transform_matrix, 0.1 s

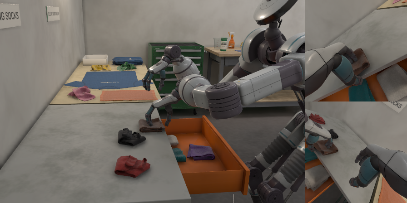R 671 -335 954, 13 6 -99, 90 42 14, 65, tips 21 15 153, 30 101 154, 6 101 155. L 680 -85 828, 10 0 -99, -99 0 -10, 66, tips 21 -15 153, 30 -101 154, 6 -102 154. Base. Camera 906 1321 1394, -13 -94 -30, -99 13 1
right matrix: -0.421 0.898 0.126 0.671 0.907 0.417 0.058 -0.335 0.000 0.138 -0.990 0.954; gripper: 0.065; thumb: 0.021 0.015 0.153; index: 0.030 0.101 0.154; middle: 0.006 0.101 0.155
left matrix: -0.003 -0.995 0.104 0.680 -1.000 0.003 0.003 -0.085 -0.003 -0.104 -0.995 0.828; gripper: 0.066; thumb: 0.021 -0.015 0.153; index: 0.030 -0.101 0.154; middle: 0.006 -0.102 0.154
base: 0.000 0.000 0.000

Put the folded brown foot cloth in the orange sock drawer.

right matrix: -0.421 0.898 0.125 0.671 0.907 0.417 0.058 -0.335 0.000 0.138 -0.990 0.954; index: 0.030 0.100 0.154; middle: 0.006 0.100 0.155
left matrix: -0.003 -0.985 0.173 0.677 -1.000 0.003 0.003 -0.085 -0.003 -0.173 -0.985 0.823; gripper: 0.065; thumb: 0.021 -0.016 0.153; index: 0.030 -0.100 0.155; middle: 0.006 -0.101 0.154
